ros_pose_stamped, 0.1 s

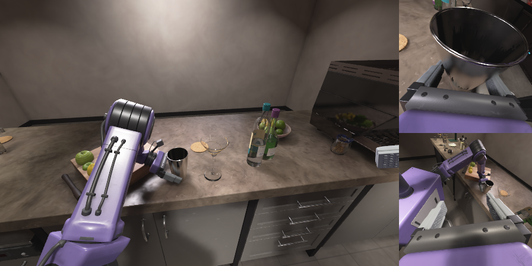R 305 -48 426, -14 87 -46, 90 31 31, 94. L 480 432 44, 50 -72 -47, -82 -57 1, 94. Camera 122 54 552, 68 51 -52, 60 -80 0
right_pose: {position: {x: 0.3051, y: -0.0481, z: 0.4256}, orientation: {x: -0.432, y: -0.738, z: -0.400, w: 0.329}}
right_gripper: {position: 0.0940}
left_pose: {position: {x: 0.4795, y: 0.4318, z: 0.0437}, orientation: {x: 0.762, y: -0.396, z: 0.453, w: 0.240}}
left_gripper: {position: 0.0940}

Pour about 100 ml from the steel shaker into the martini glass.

right_pose: {position: {x: 0.3049, y: -0.0483, z: 0.4257}, orientation: {x: -0.432, y: -0.738, z: -0.400, w: 0.329}}
left_pose: {position: {x: 0.4808, y: 0.4312, z: 0.0436}, orientation: {x: 0.762, y: -0.396, z: 0.453, w: 0.240}}
